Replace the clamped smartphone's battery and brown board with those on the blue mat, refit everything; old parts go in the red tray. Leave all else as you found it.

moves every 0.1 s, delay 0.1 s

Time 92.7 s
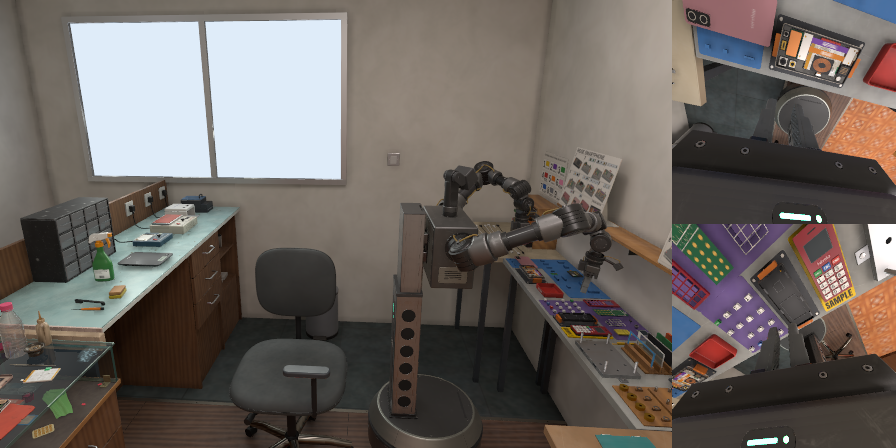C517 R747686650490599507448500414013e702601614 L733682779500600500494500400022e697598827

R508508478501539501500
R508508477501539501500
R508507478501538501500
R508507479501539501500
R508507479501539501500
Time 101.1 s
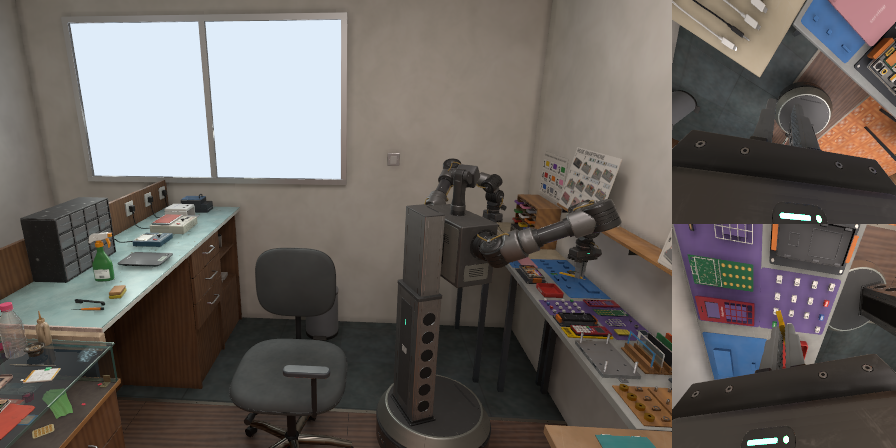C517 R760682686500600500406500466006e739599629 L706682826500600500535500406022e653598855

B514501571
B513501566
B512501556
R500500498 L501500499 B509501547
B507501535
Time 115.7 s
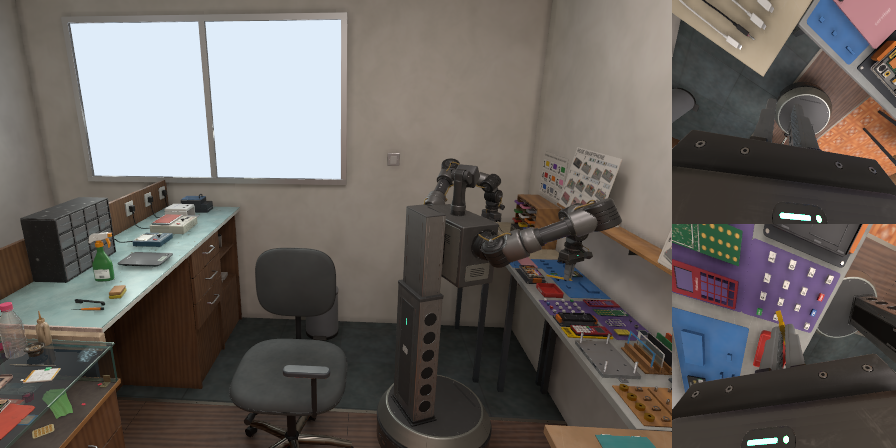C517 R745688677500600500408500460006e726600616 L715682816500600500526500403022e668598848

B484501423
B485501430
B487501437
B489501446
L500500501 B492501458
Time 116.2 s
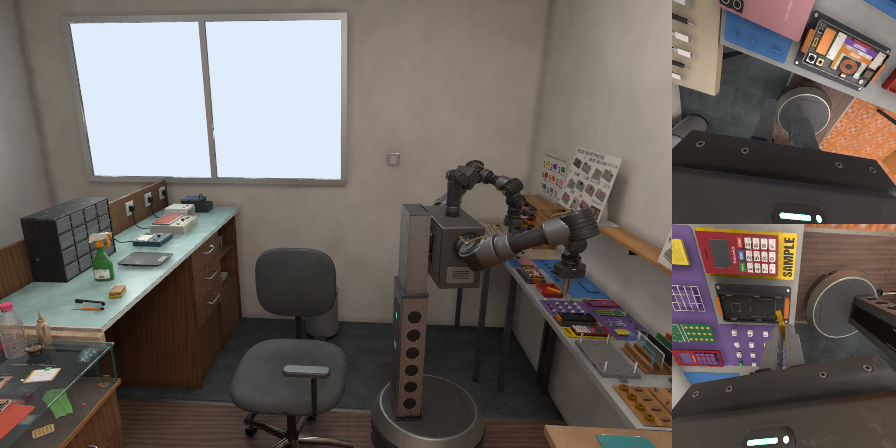C517 R724688645500600500401500485006e692600592 L730682787500600500500500400022e693598831

R501500501 L500500502 B494500470
R501500502 B496500482
hold
R501500502 L499500502
R501500501
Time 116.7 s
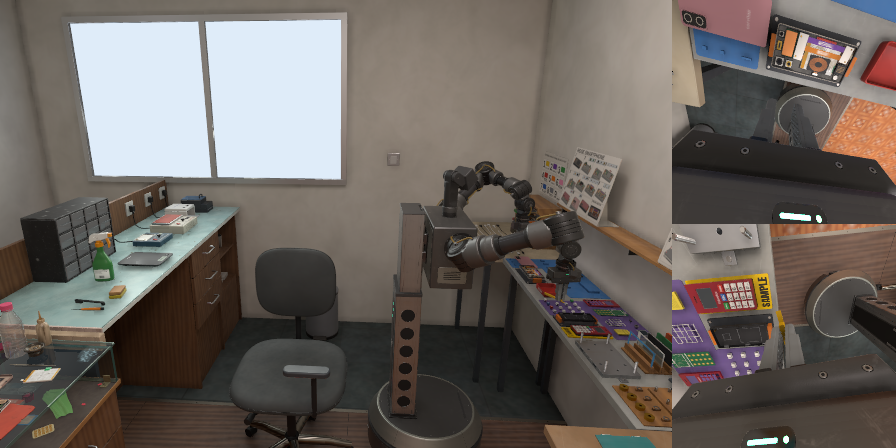C517 R716688636500600500400500493006e682600588 L733682778500600500492500400022e698598826

L500500500
hold
hold
hold
hold
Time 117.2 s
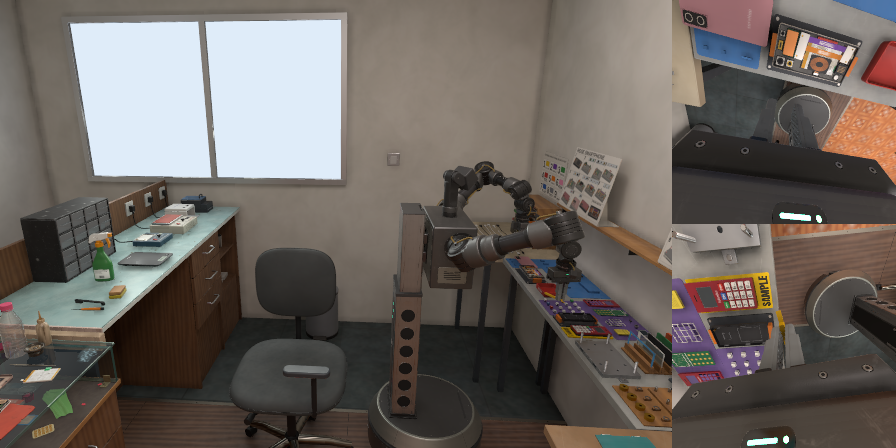C517 R716688637500600500400500493006e683600588 L733682778500600500492500400022e698598826

R504501498500504500500
R509502494501510500500
R515504490502516500500
R521506487503522500500
R527508483503528499500
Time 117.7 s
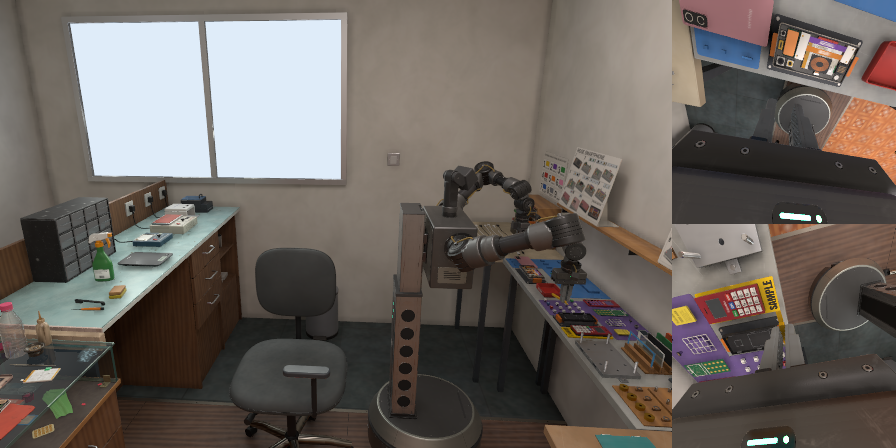C517 R722690633500600503401500514006e684603586 L733682778500600500493500400022e697598826

R531509481503533498500
R534509479504536498500e502513494
R535509478504537497500e503512496
R535509478503537497500
R535510479502537496500
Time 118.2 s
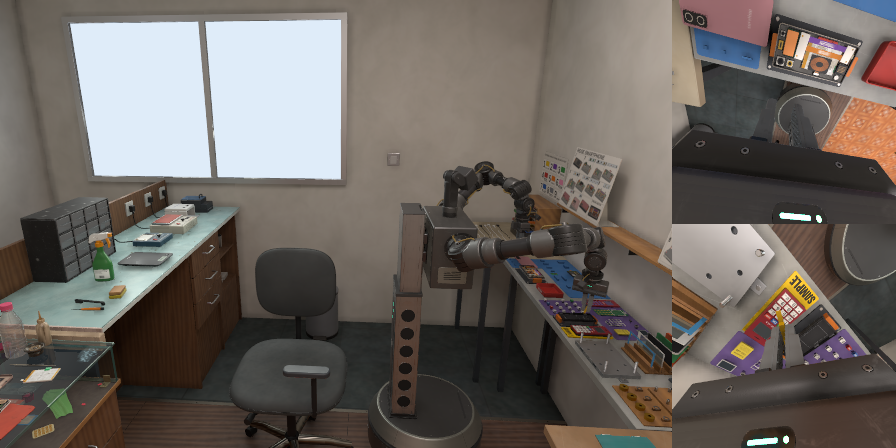C517 R738694624506600507424500565006e685608584 L733682778500600500493500400022e697598826

R536509479502537496500
R536509479502537495500
R534509480501536495500
R532509480500534495500e512509508
R527509484500528496500
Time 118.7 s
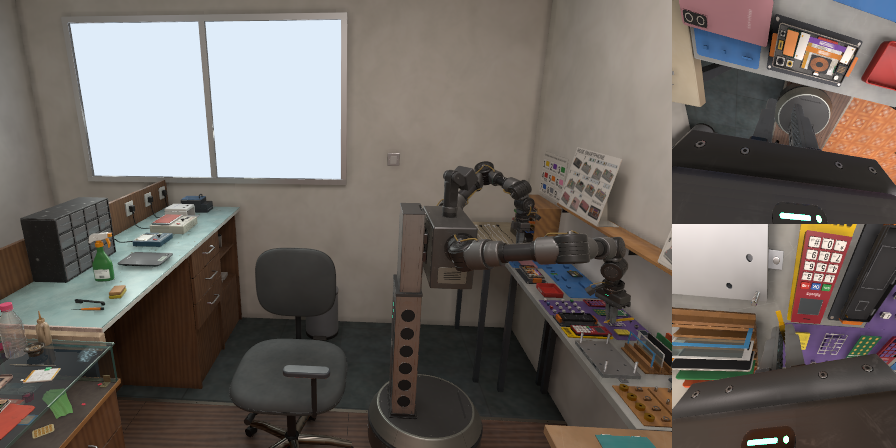C517 R758699612518598502486500599006e691617586 L733682778500600500493500400022e697598826

R521511488500522497500
R513513493499514498500
R506511497499507499500
R502507499500502499500
hold
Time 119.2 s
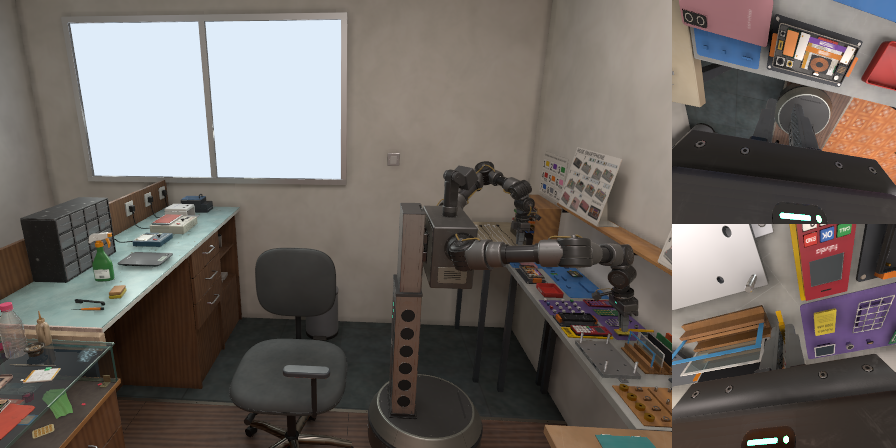C517 R764705608521598497509501600006e695621588 L733682778500600500493500400022e698598826

hold
hold
R499506500
R499514500
R499523500
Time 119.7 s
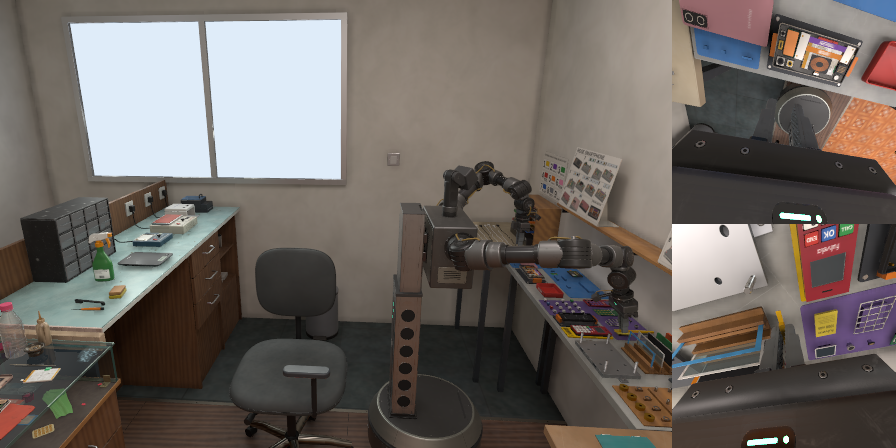C517 R764707608521598498509500600006e694622588 L733682778500600500493500400022e698598826

R500526500
R500524500
R500516500
R500509500
R500506500
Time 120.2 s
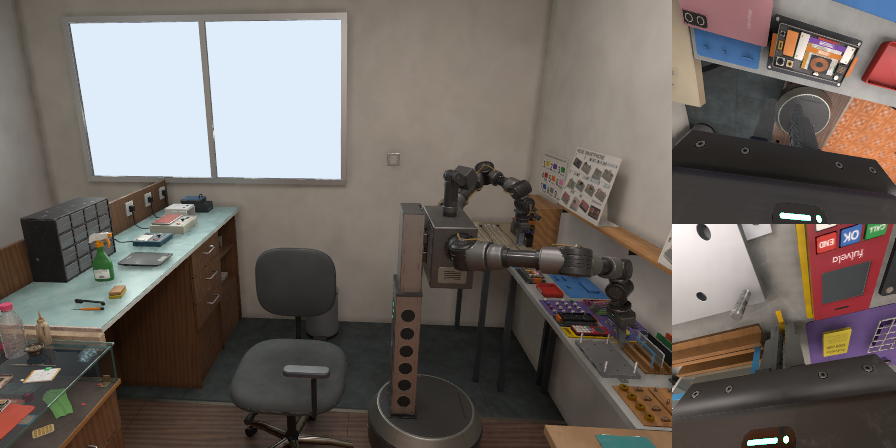C517 R764717608521598498509500600006e696629587 L733682778500600500493500400022e698598826

R500503500
R500501500499500500510
R500499500499500500507
hold
hold
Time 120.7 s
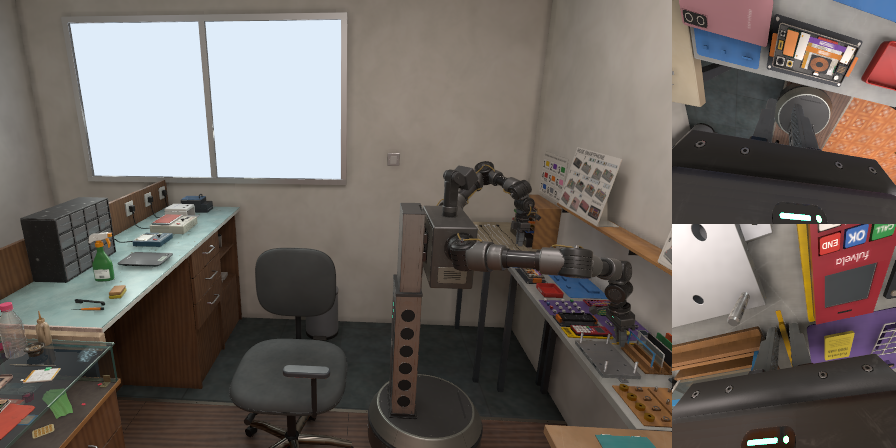C517 R764718608521598497509501600013e696630588 L733682778500600500493500400022e698598826

hold
hold
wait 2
R499494501e499493501 L504506499
R499488500 L508513498
R500483500 L514521497
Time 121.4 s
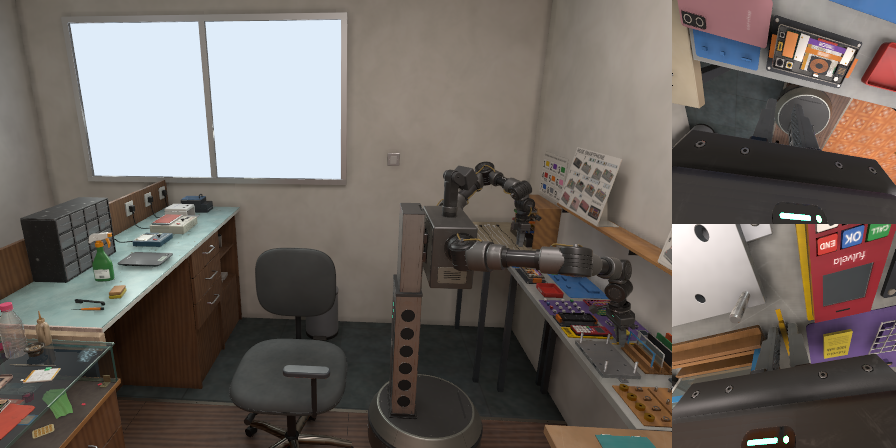C517 R764716608521598497509501600013e696628588 L735684778500600500492500400022e699599826

R500479500 L520528495
R500472501501498501500 L524536493
R498466501501495501500 L526540493
R495470503500489502500 L524536494
R493478504500484503500 L520530495
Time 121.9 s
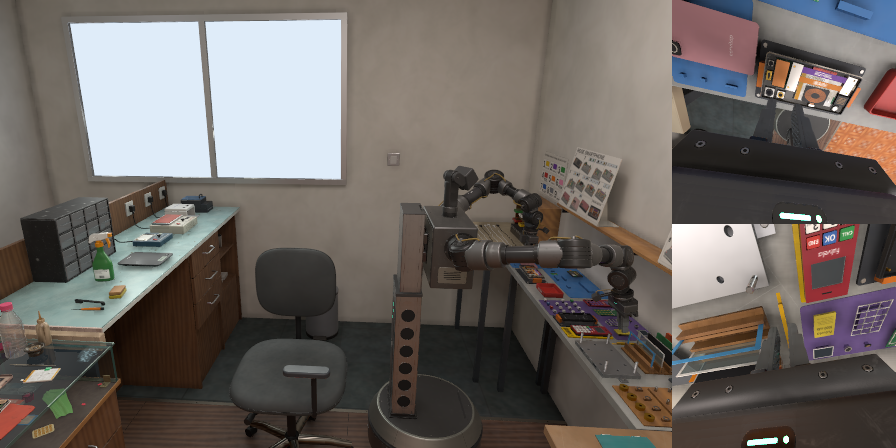C517 R763703608520598499504500600013e694622588 L746701775499600500492500400022e708608820

R492488505500481503500e497487502 L515522496
R491493504500480503500 L509515498
R491496504499480503500 L504507499
R491496505499481503500 L501502500
R491495505499480503500
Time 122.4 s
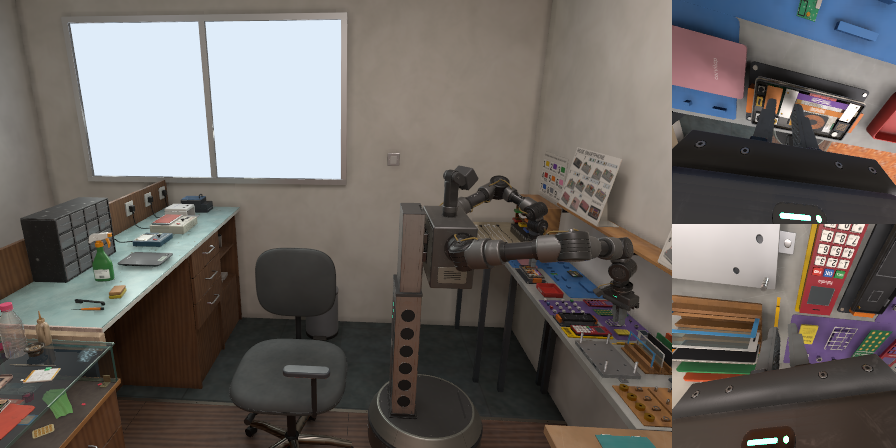C517 R759698611514599504470501595013e692616588 L751709774500600500493500400022e713615816

R491495505499480503500
R491496504499480502500
R491496504499481502500
R491496504498481502500
R492496505498481503500
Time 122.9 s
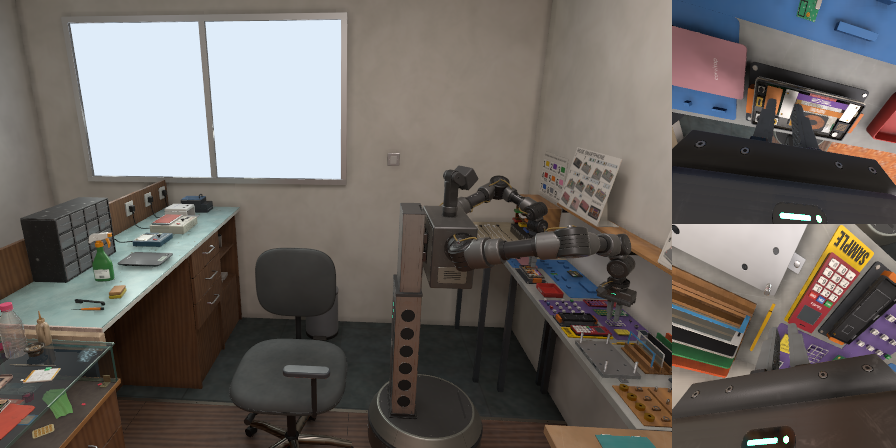C517 R754696613508600505436501577013e692612589 L751709774500600500492500400022e713615816

R492496505498480503500e501490508
R492495505498480502500e499489507
R491495505498480501500e499490505 Le499497498
R490495505498481502500
R491496504498481502500
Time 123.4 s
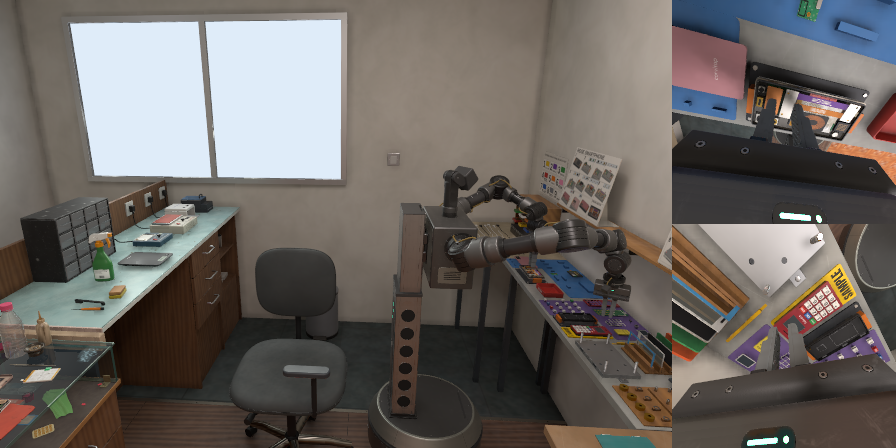C517 R750693615503600503414501552013e692608592 L751709774500600500492500400022e713615816

R491497504497480501500
R492496505497480501500
R492495505497480501500
R491495505497481501500
R491496504497481500500
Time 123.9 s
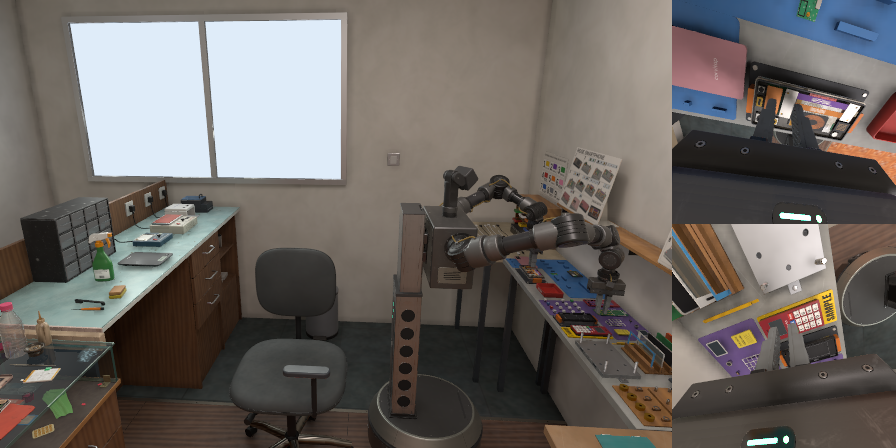C517 R746691618500600499402500518013e691604594 L751709774500600500492500400022e713614815

R491496504497481500500e497498498
R491496505497480500500
R491496505497480500500
R492496505498480500500
R492495504498481499500
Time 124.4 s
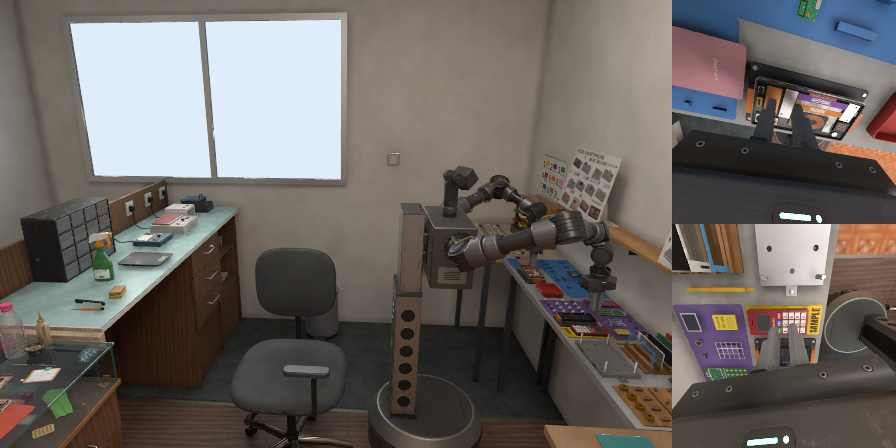C517 R741689620502600493402500479013e689601594 L751709774500600500492500400022e713614815

R491496504497481499500
R491496504497480499500
R491495505497480499500
R491495505498481499500e493491499
R491496505498481499500e492491499
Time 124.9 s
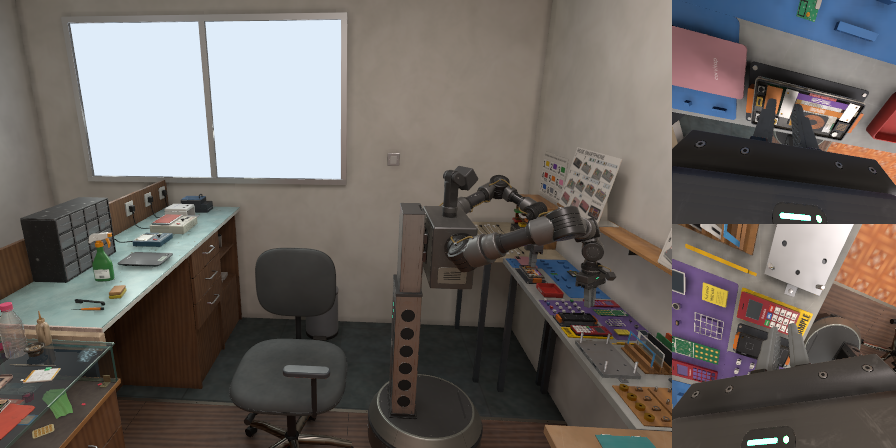C517 R736687622506599490414500449013e687598594 L751709774500600500492500400022e713614815

R491496504498480498500e491492497
R491496505498480498500
R492495504498481498500
R491496505498481498500
R491496505498480497500e492503489
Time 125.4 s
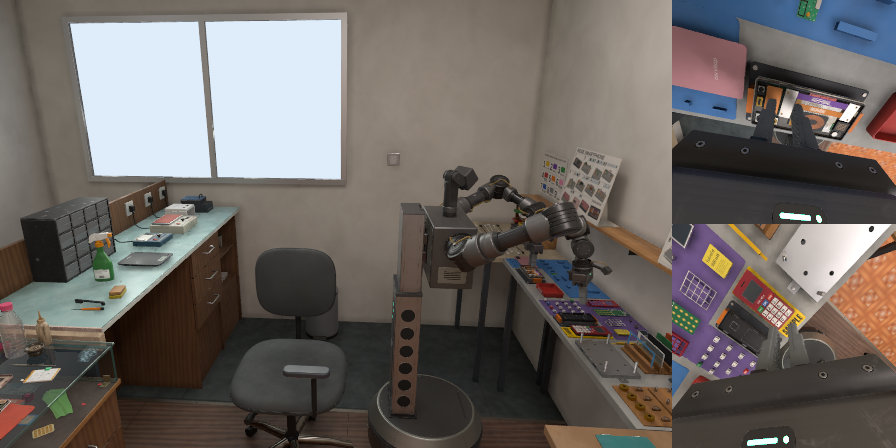C517 R732685625514598489440500420013e681594592 L751709774500600500492500400022e713614815

R491496505499480497500e492507486
R492496503499480498500
R492496504499481498500
R492496505499481497500
R492496505499482497500
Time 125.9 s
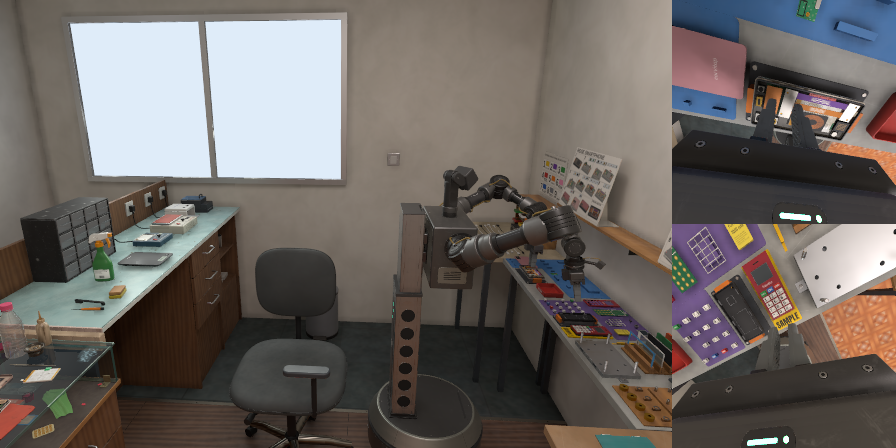C517 R728683627521597493468500405013e678595587 L751709774500600500492500400022e713614815

R493496503500485498500
R494497502500488498500
R496498502500491499500
R497499502500494499500
R499499501500497500500
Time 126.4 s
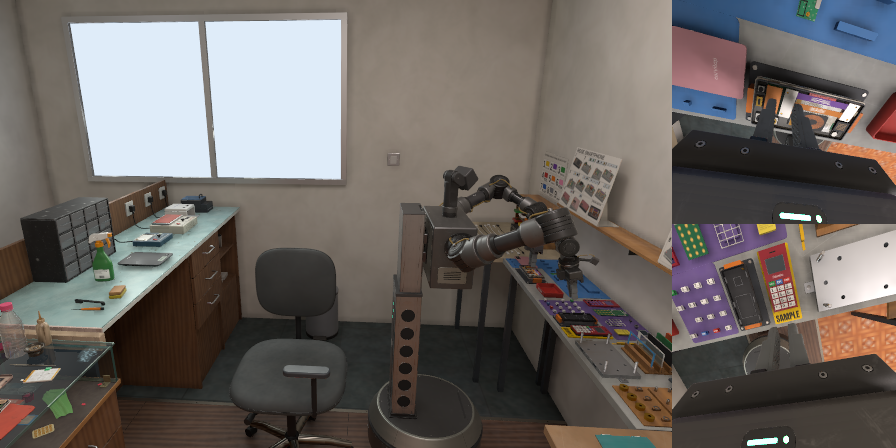C517 R725681629526597498492500400013e673596582 L751709774500600500492500400022e713614815

hold
R500500500
hold
L500501499
L499505497500502500500
L499509496500504500500
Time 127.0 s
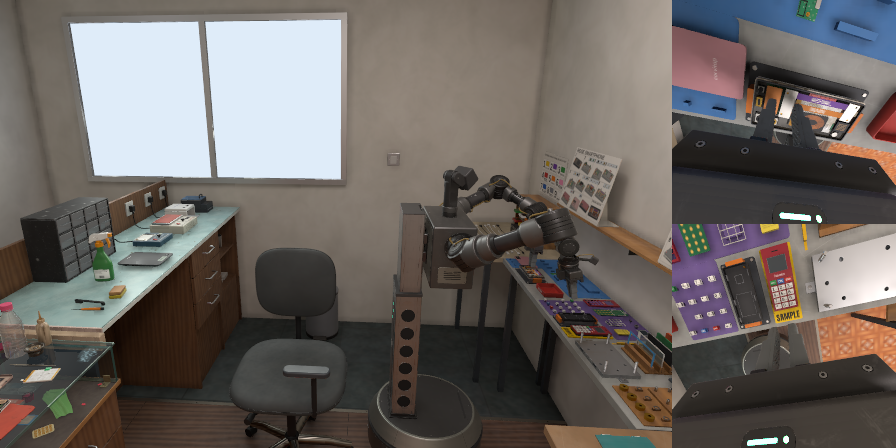C517 R724681629526597498493500400013e673596582 L751710773500600500492500400022e714615815

L499509497500504500500
L500507498
hold
hold
L500501501500500500493
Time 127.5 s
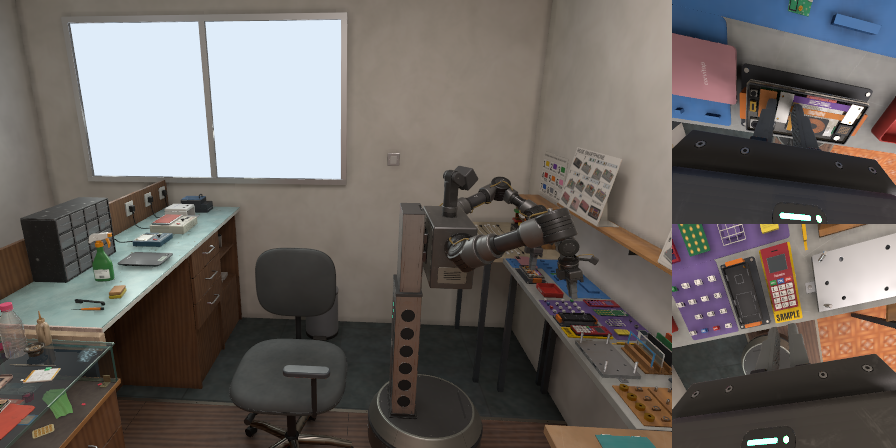C517 R724681629526597498493500400013e673596582 L751713772500600500488500401022e714616814

hold
hold
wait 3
L500499500
L500497500
L500494500
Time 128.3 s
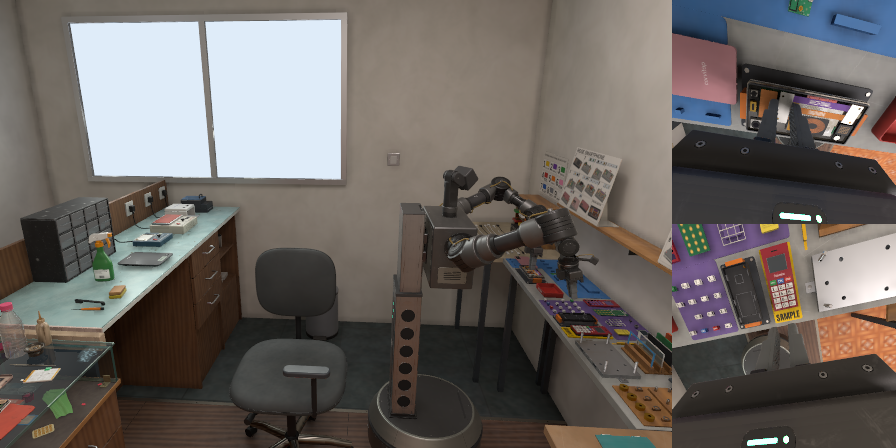C517 R725681629526597498493500400013e673596582 L751712772500600500488500401016e714616814

L499493500
L499495500
hold
hold
hold
hold
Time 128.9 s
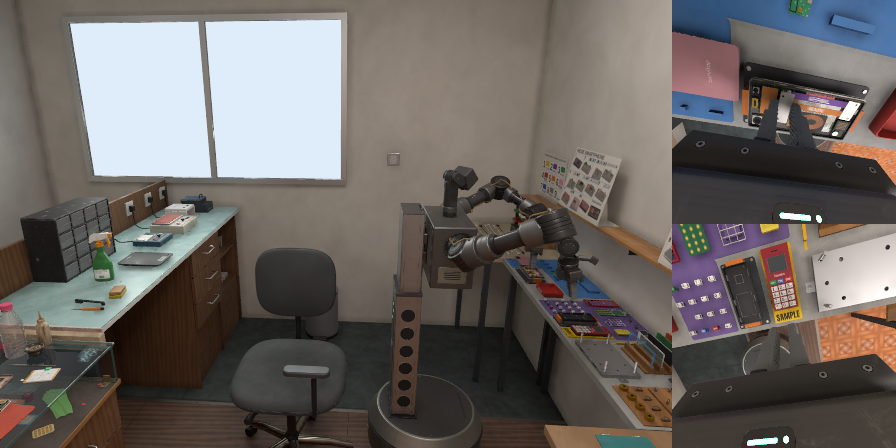C517 R725681629526597498493500400013e673596582 L751710772500600500488500401016e714615814

L499497506
L497495515500499500500
L494495526
L492497536
L490499547500499500500
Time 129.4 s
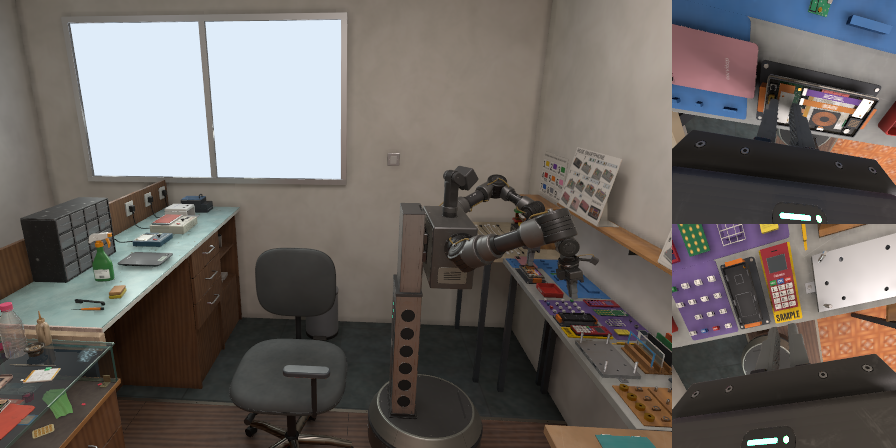C517 R725681629526597498493500400013e673596582 L749709782500600500489500401016e709614822

L489500553e475510542
L488502555500499500500
L488505553500498500500
L491511542
L494516529
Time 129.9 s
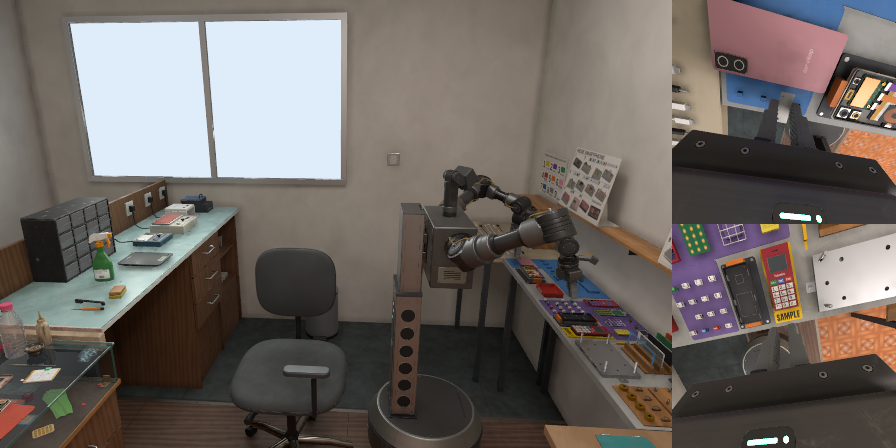C517 R724681629526597498493500400013e673596582 L743710806500600499491499400016e698619839

L497517515
L499514505
L500510501
L500506500
L500503500
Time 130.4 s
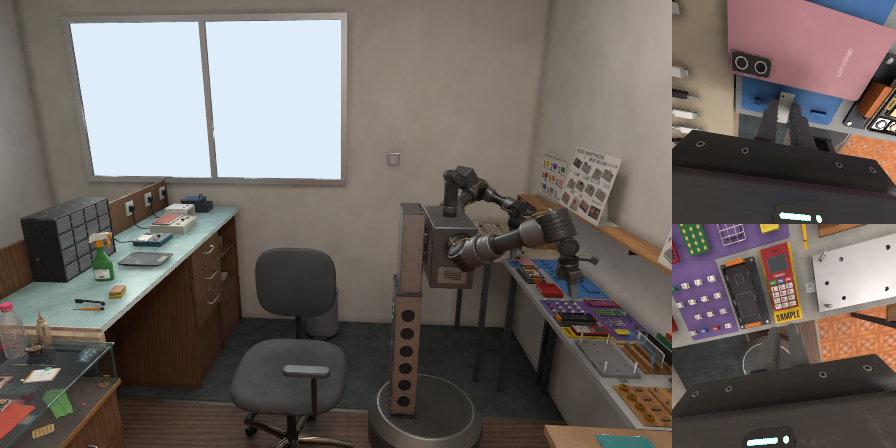C517 R725681629526597498493500400013e673596582 L742717812500600500491500400016e695623844

L500501500500500500504
hold
hold
hold
hold
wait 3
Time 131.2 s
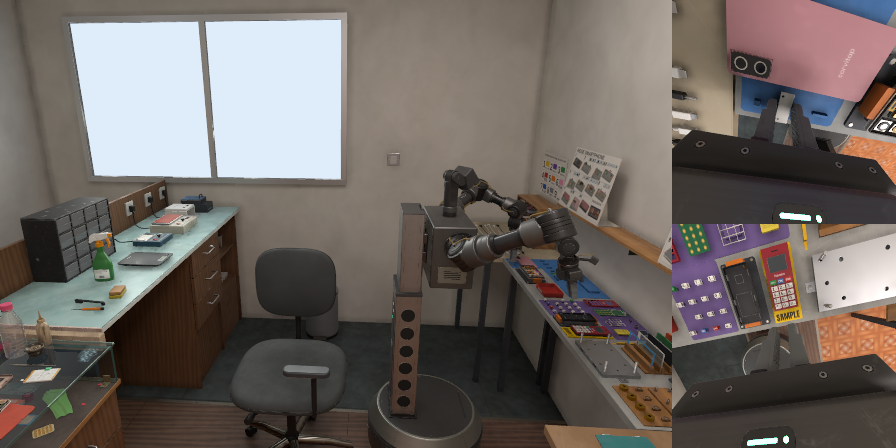C517 R725681629526597498493500400013e673596582 L742718812500600500491500400020e696624844

L500500499
hold
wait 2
L500493500
L500487499500499500500
L501480494500496500500
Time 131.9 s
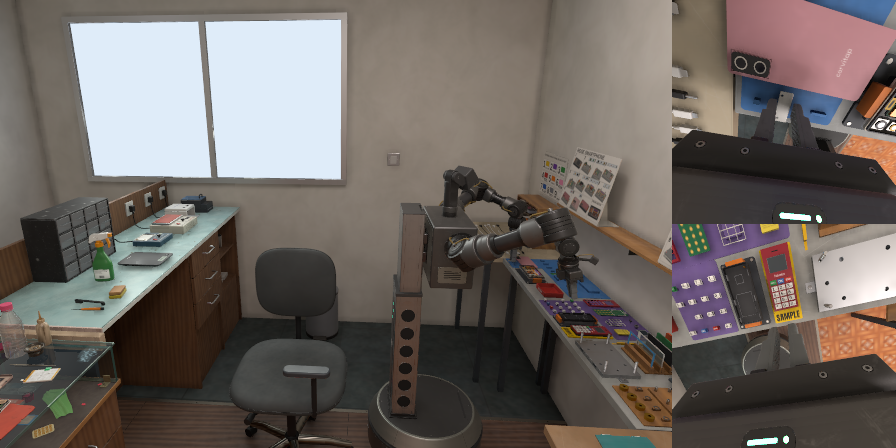C517 R725681629526597498493500400013e673596582 L742715812500600500492500400020e695623844

L501478487500491500500
L504483473500481500500e510487485
L505493461500472501520
L507498452500467501500
L508500449500464500500
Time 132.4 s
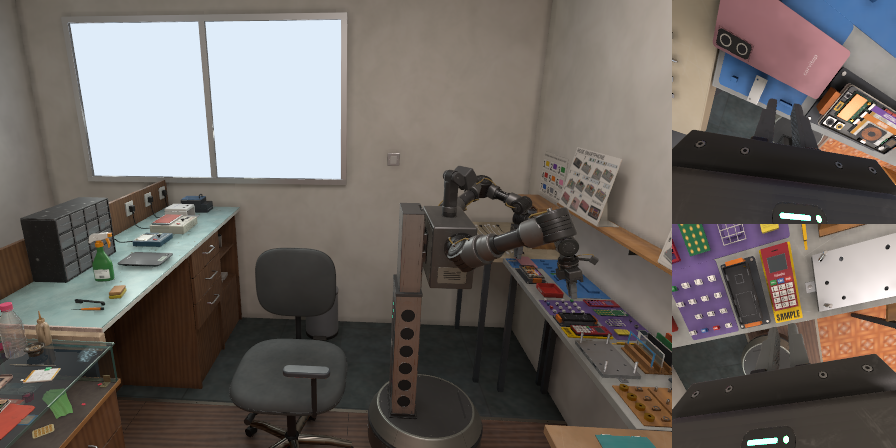C517 R724681629526597498493500400013e673596582 L745709796500600500529500404024e702618835

L508500449500463500500
L507500449500463500500
L507500448500463500500e523500462
L507500448500463500500e521499460
L507499450499464500500e518495458
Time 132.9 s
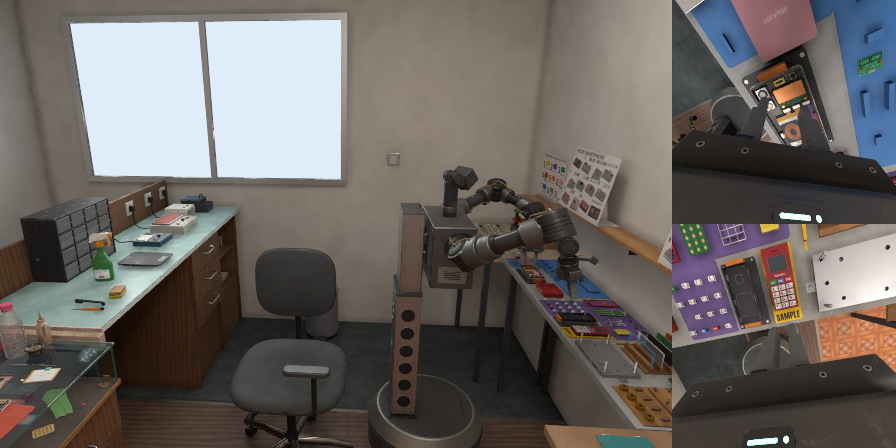C517 R725681629526597498493500400013e673596582 L749709770500600501582500443040e715619816

L506500453499466500500e515495460
L506500461500471500500
L504500468500477500500
L503501478500484500500
L502502486499489500500
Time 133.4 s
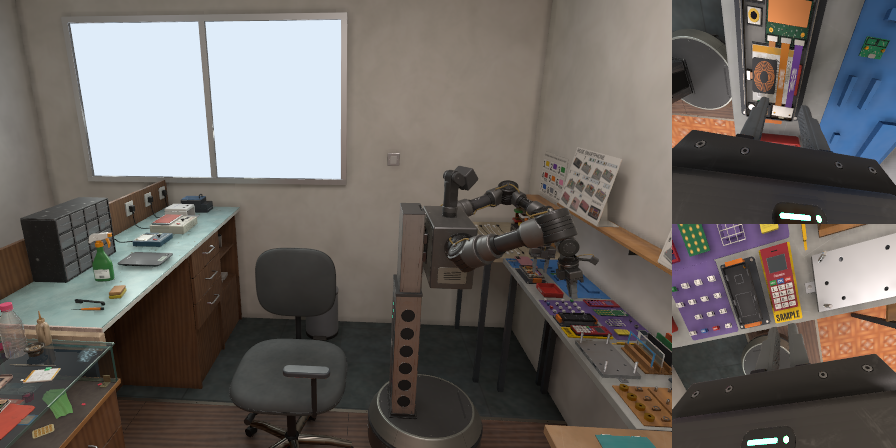C517 R725681629526597498493500400013e673596582 L751709751500600500599500485040e720619801

L501501494
L500500498
hold
hold
L500505500
L500509500
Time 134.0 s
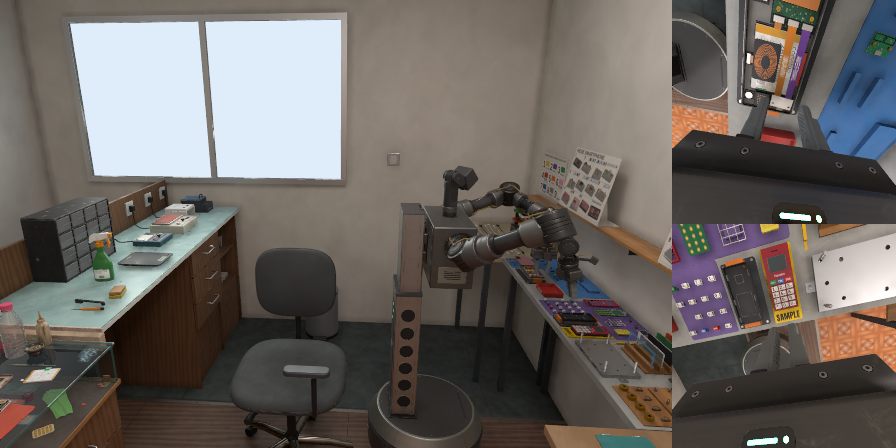C517 R724681629526597498493500400013e673596582 L752709749500600500600500491040e721620798

L500509500
L500506500
hold
hold
L499500500501500500485
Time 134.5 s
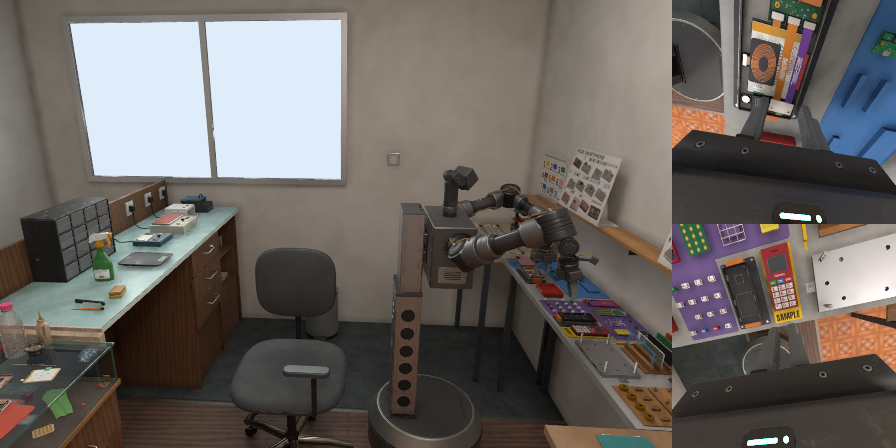C517 R725681629526597498493500400013e673596582 L752713749500600500600500491040e722622798

hold
L500500500
hold
hold
hold
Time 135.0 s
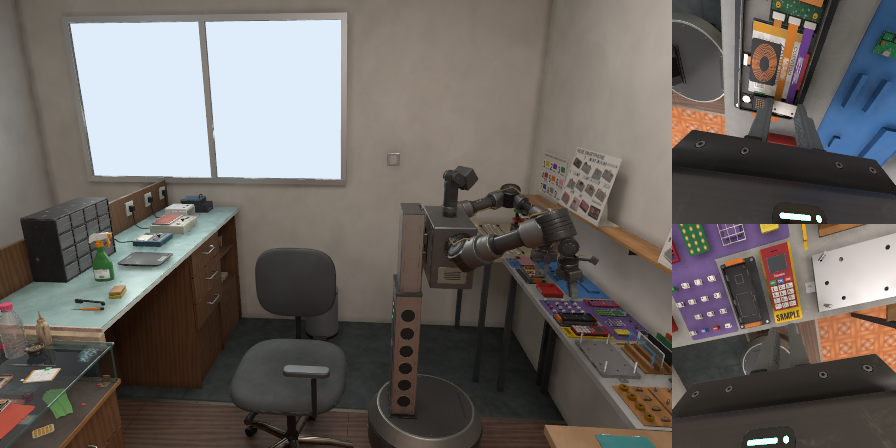C517 R724681629526597498493500400013e673596582 L752713749500600500600500491029e722622797

L500498501
L500496501
L500493501
L500491500
L500493500
hold
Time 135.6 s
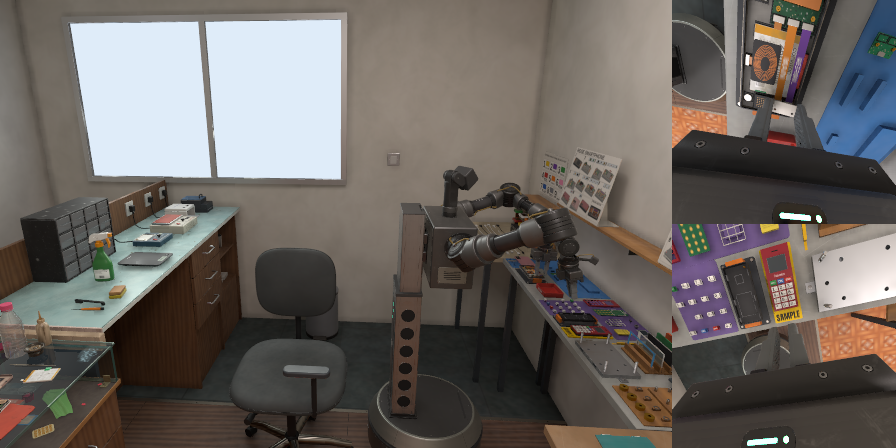C517 R724681629526597498493500400013e673596582 L752710749500600500600500491029e721620798

hold
hold
L499499506
L498497514
L497497525
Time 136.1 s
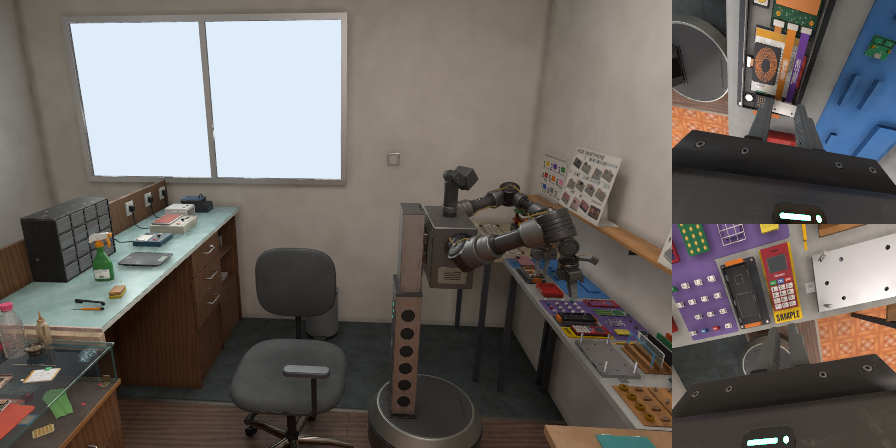C517 R725681629526597498493500400013e673596582 L752709750500600501600500491029e721620798

L496498534
L495500544500500501500e486497536
L494500551500500502500
L493500555
L492500556
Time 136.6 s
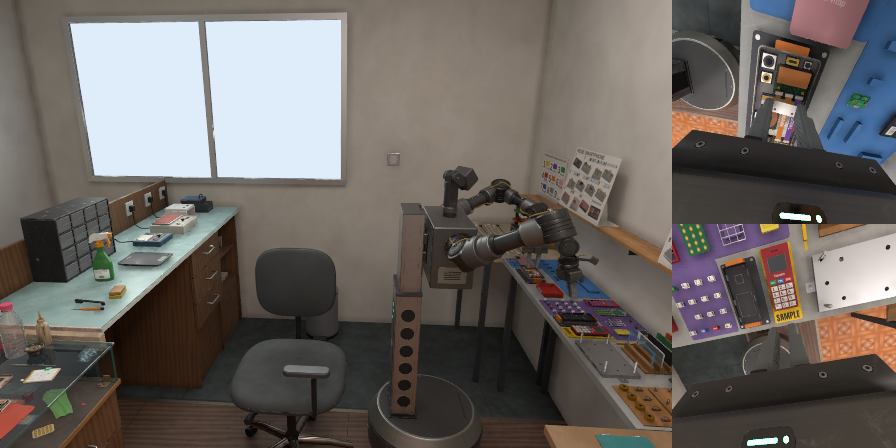C517 R725681629526597498493500400013e673596582 L749709771498600500600502491029e715619814

L493500558501500501500
L493499557501500502500e477500534
L493500557e476500532
L494500556500500501500e476501530
L494503553500500501500
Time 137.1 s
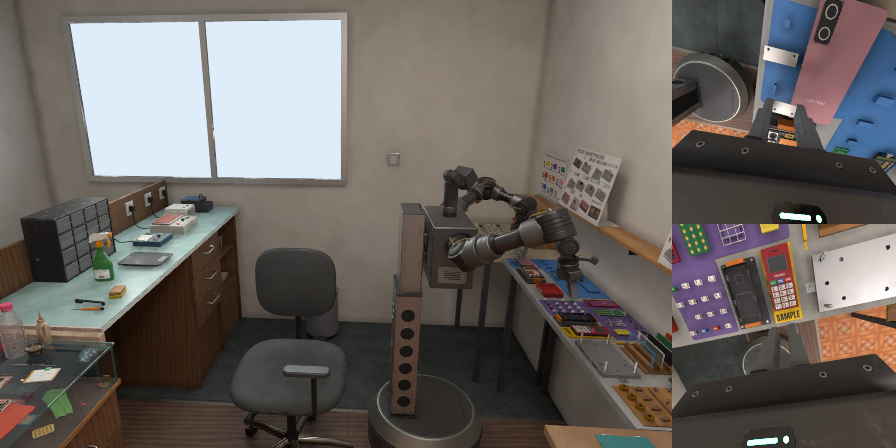C517 R725681629526597498493500400013e673596582 L745709804496600500600504491029e700620837

L494505548501500501500
L495513537
L497518525
L498518512
L500512504500500500500
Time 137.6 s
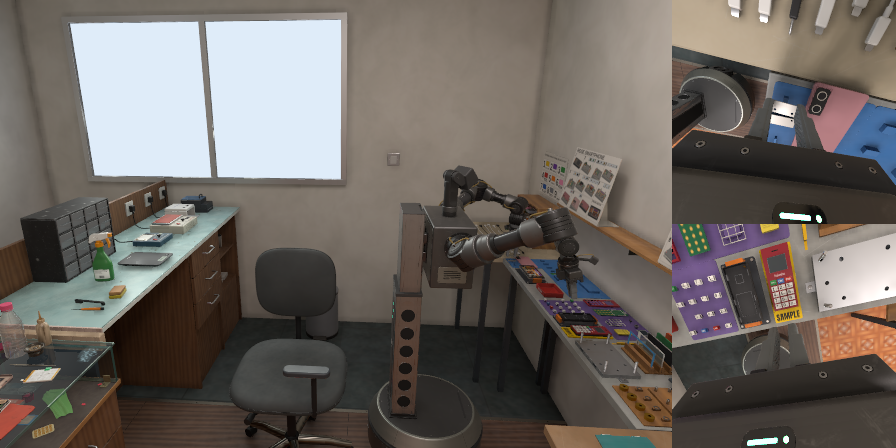C517 R724681629526597498493500400013e673596582 L743715821495600501599505491029e695624845

L500508500
L500505499
L500503499
L500501500500500500510
L500500500500500500506
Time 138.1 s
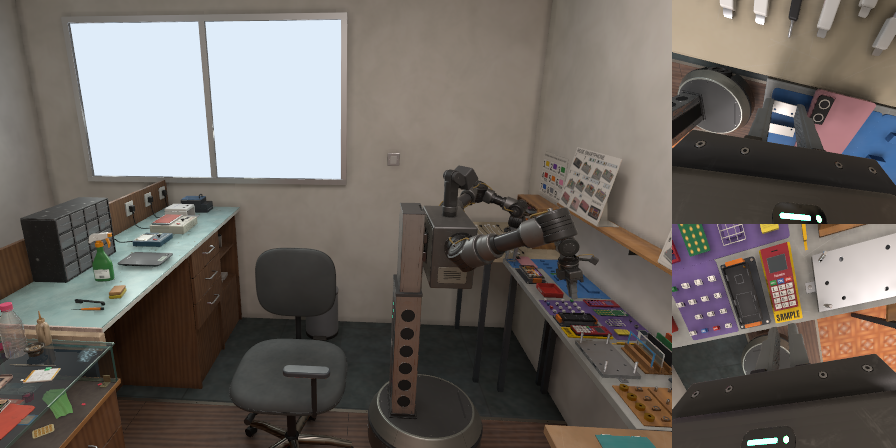C517 R725681629526597498493500400013e673596582 L743718821495600501599505491033e695627845

hold
hold
hold
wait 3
L500493500
L500486499
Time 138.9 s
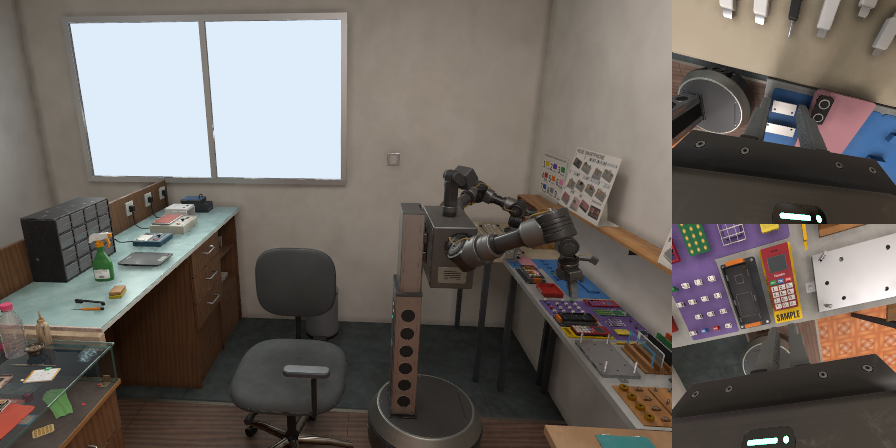C517 R725681629526597498493500400013e673596582 L743718821495600501599505491035e695626845

L501479494501504500500
L501477488503509499500
L504483474506519498500e512480481
L506492461509528497540e520482472
L507497454511534495540e524487468
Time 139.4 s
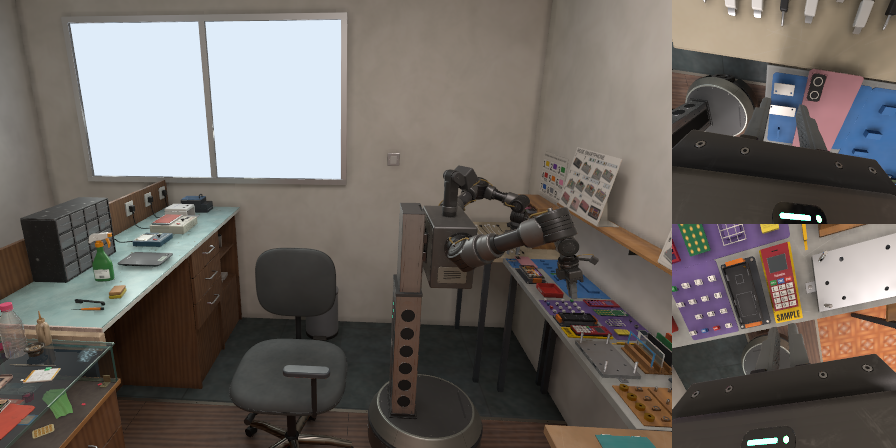C517 R724681629526597498493500400013e673596582 L744709814498600507596504473035e699619838

L507498451510537493540e523488466
L507498451509537491540
L507499452507536490528
L507499451506537490500
L507499451505537489500
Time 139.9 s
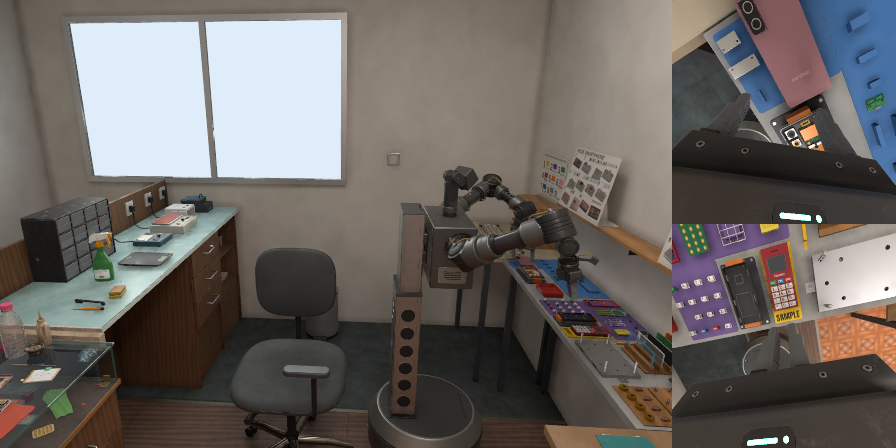C517 R724681629526597498493500400013e673596582 L747708791519596519565502424093e708614825

L507499453503535489500
L506499455502534489500e507500488
L506500461500529490500e505503493
L505501469499524492500
L503503479499516494500
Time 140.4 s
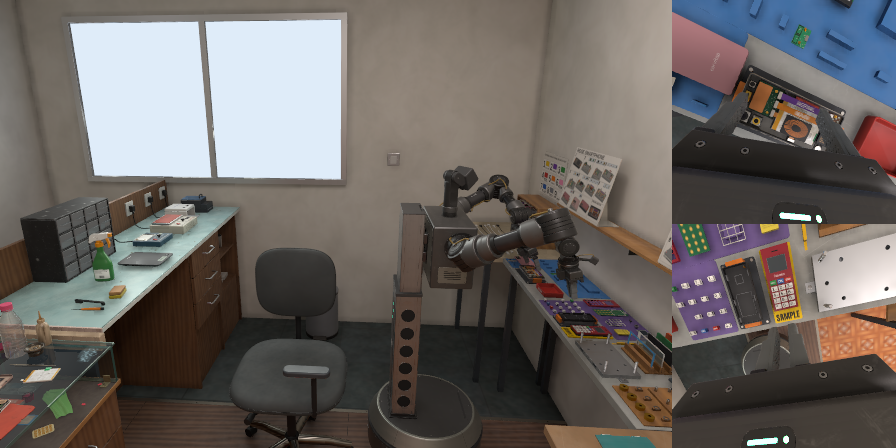C517 R724681629526597498493500400013e673596582 L751708765546589503505500400093e713615816

L502505488499510496500
L501504494
hold
L500500500500500500500
hold
